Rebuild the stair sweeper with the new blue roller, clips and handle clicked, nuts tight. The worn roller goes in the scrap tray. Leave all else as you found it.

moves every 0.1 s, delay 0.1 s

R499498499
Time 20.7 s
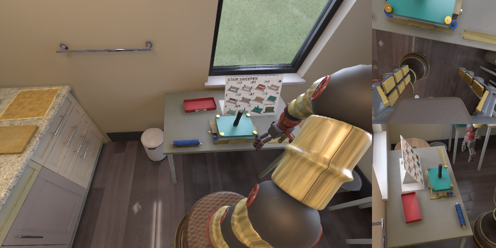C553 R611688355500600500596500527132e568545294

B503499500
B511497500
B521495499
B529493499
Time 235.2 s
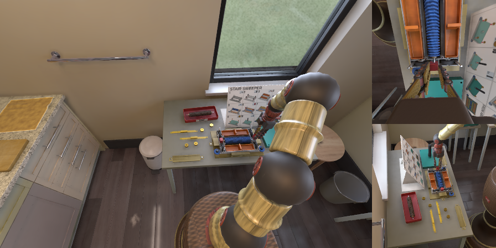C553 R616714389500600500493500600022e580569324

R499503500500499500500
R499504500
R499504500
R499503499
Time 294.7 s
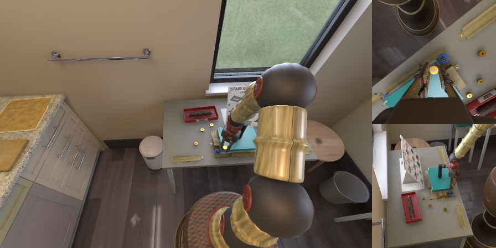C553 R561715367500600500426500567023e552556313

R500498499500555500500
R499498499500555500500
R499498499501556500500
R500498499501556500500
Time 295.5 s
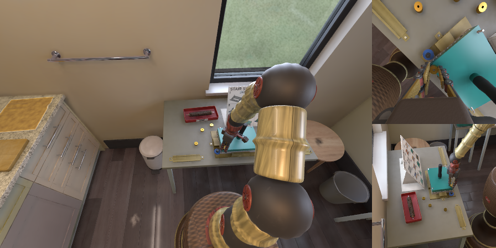C553 R561715367500600500573500568023e552556313

R500498499501555500500
R500498499501555500500
R500498500500556500500
R500498500500556500500
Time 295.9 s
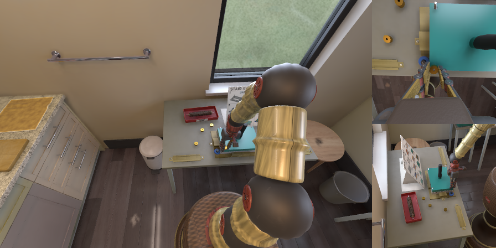C553 R561715367500600499600500492023e552556313

R500498500501555500500
R500498499501555500500
R500498499500555500500
R500498499500556500500
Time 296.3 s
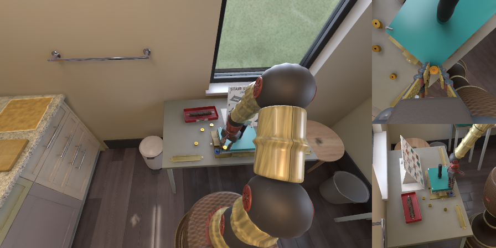C553 R561715367500600499562500421023e552556313

R500498499501556500500
R501498499501555500500
R501498499500555500500
R500498499500555500500
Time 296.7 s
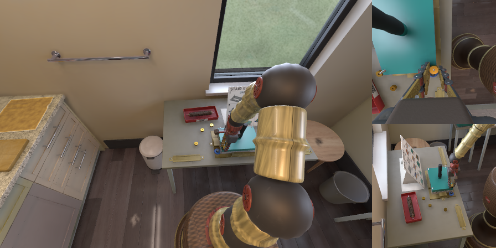C553 R561715367500600500483499401023e552556313

R500498499501555500500
R500498499500556500500
R500498499500556500510
R500498499500555500500
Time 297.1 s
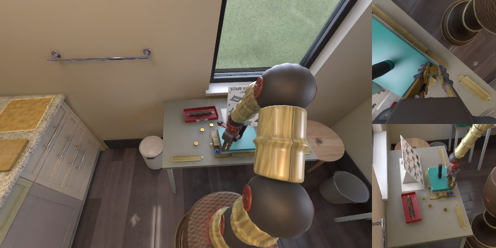C553 R561715367500600500416500446023e552556313

R500498498500551500500
R500498498500533500500
R500498498500508500500
R500499499500479500500
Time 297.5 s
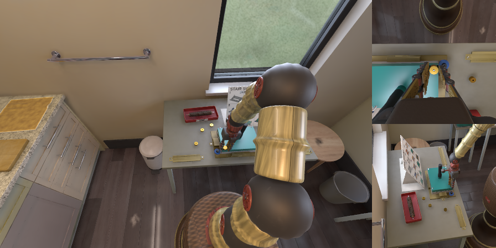C553 R561715367500600500400500490033e552556313

R499499499500456500500
R499499499500446500500
R500498499500445500500
R500498499500445500500
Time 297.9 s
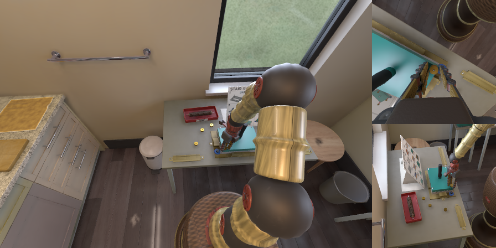C553 R561715367500600500432499427033e552556313

R500498499501444500500
R500498499501444500500
R500499499500445500500
R500499499500445500500
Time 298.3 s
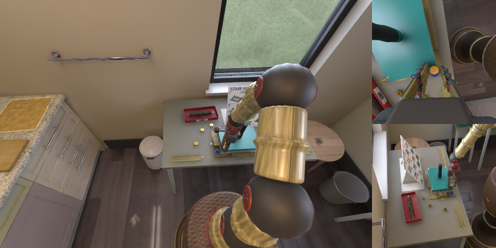C553 R561715367500600500508500400033e552556313

R500499499500445500500
R500498499500445499500
R499498499500444499500
R499498499500444500500
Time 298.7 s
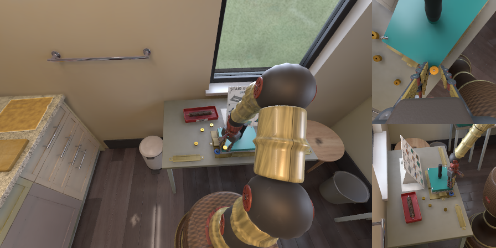C553 R561715367500600500579500439033e552556313

R500499499500445500500
R500499499500445500500
R500498499500445500500
R500498499500445500500
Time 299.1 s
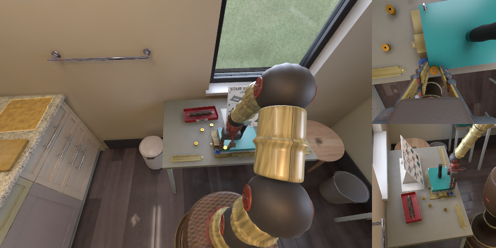C553 R561715367500600500599500517033e552556313

R500498499500445500500
R500499499500444500500
R500499499500444500500
R500498499500445500500
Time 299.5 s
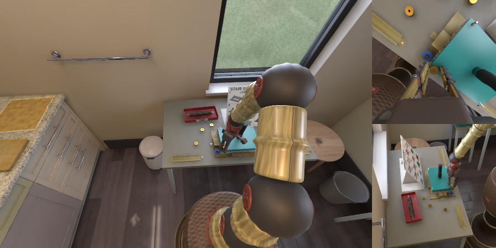C553 R561715367500600500554501584033e552556313

R499498499501445500500
R499498499501445500500
R500499499500445499500
R500498499500445499500
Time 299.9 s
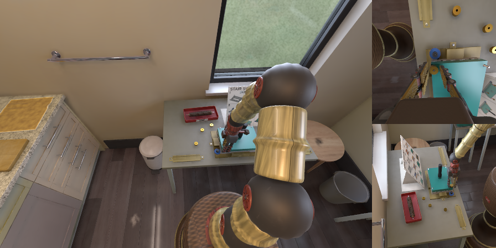C553 R561715367500600500475500597033e552556313

R500499499500444500486
R500498499500444500500
R500498499500449500500
R499498499500468500500
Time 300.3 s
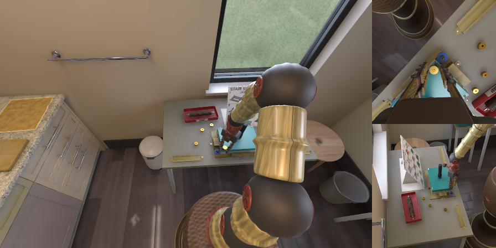C553 R561715367500600500413500549031e552556313

R499499498500488500500
hold
hold
R500499499500501500494
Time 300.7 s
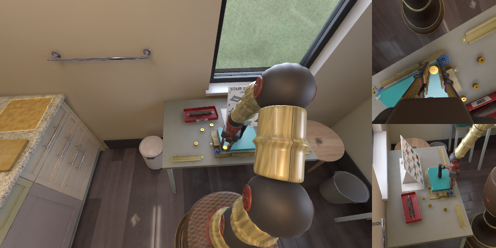C553 R561715367500600500408500539023e552556313

hold
hold
R500499499500523500500
R500499499500546500500
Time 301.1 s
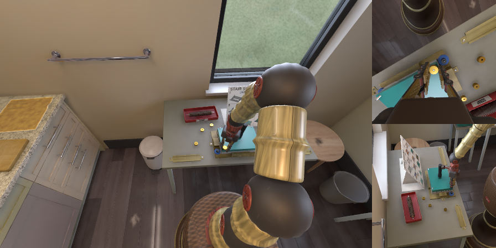C553 R561715367500600500414500551023e552556313

R500499499500555500500
R500499498500555500500
R500499498501555500500
R499499498501555500500
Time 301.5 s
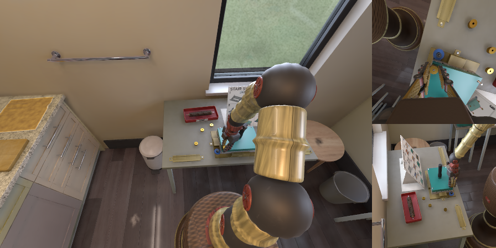C553 R561715367500600500479500598023e552556313

R499499499500555500500
R499499499500556501500
R499499499500556501500
R499499499500555500500
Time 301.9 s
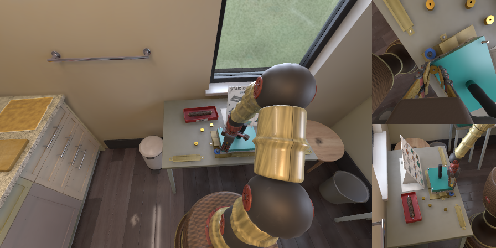C553 R561715367500600500558500582023e552556313

R499499499500555500500
R500499499500556500500
R500499499500556500500
R500499499500555500500
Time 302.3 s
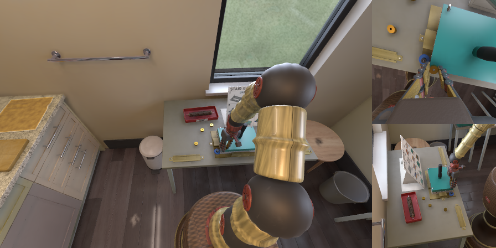C553 R561715367500600499599500512023e552556313

R500499499501555500500
R500499500501555500500
R500499500500556500500
R500499500500556500500
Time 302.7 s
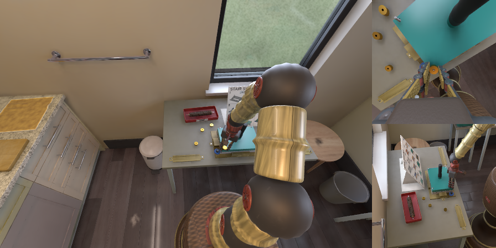C553 R561715367500600499576500435023e552556314

R500499500501555500500
R500499500501555500500
R500498500501555500500
R501498500501556500500
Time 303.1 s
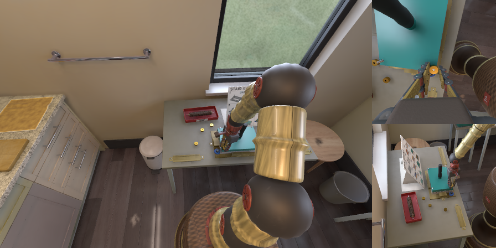C553 R561715367500600500504500400023e552556313

R501498500501556500500
R500498499500555500500
R500498499500555500500
R500498499500555500510
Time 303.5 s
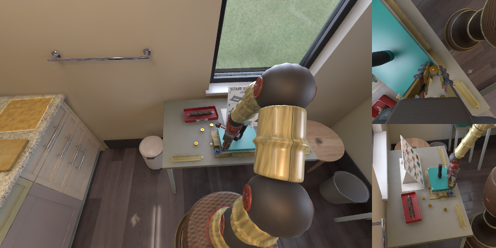C553 R561715367500600500429500429023e552556313

R500498499500556500500
R500498498500552500500
R500499498500532500500
R500499499500508500500
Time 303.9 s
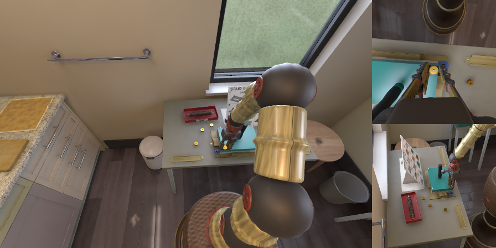C553 R561715367500600500400500491033e552556313

R500499499500479500500
R500498499500456500500
R500498499500446500500
R500498499501445500500
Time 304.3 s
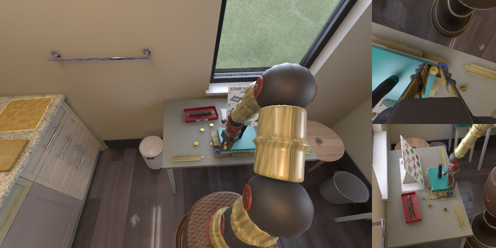C553 R561715367500600499418499442033e552556313

R500499499501445500500
R500499499500444500500
R499499499500444500500
R499498499500445500500
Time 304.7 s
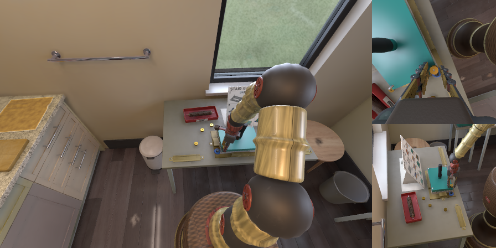C553 R561715367500600500488500401033e552556313

R500498498500445499500
R500498499500445499500
R500499499500445500500
R500499499500444500500
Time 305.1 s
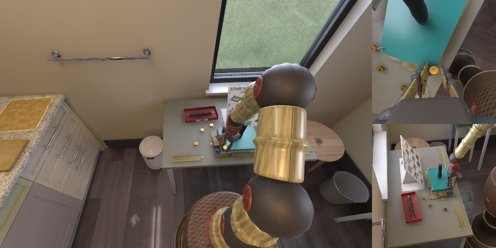C553 R561715367500600500565500424033e552556313

R500498499500444500500
R500498499500445500500
R500498499500445500500
R500499499500445500500
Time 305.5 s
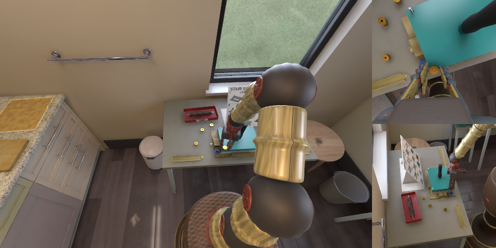C553 R561715367500600500600500496033e552556313

R500499499500445500500
R500499499500445500500
R499498499500444499500
R499498499500444499500
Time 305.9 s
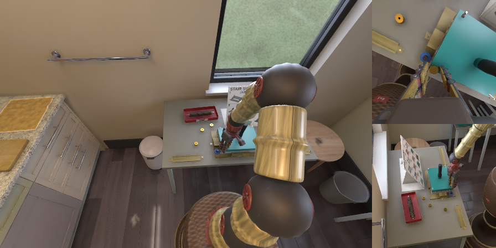C553 R561715367500600500570500571033e552556313

R499498499500445500500
R500499499500445500500
R501499499500445500500
R500499498500445500500
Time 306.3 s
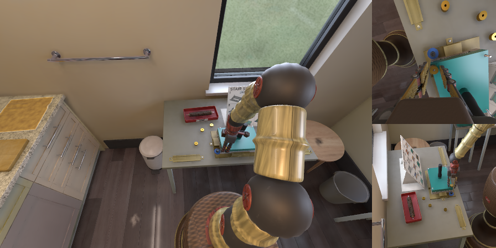C553 R561715367500600500495500600033e552556313

R500498499500445500500
R499498499500444500480
R499498499500444500500
R500499499500449500500
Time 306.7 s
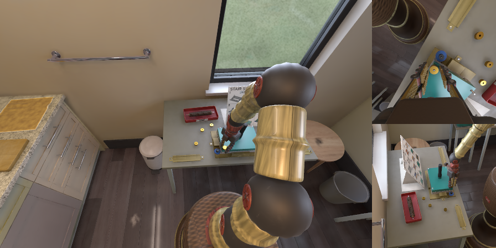C553 R561715367500600500423500564033e552556313

R500499499500468500500
R500498499500488500500
hold
hold
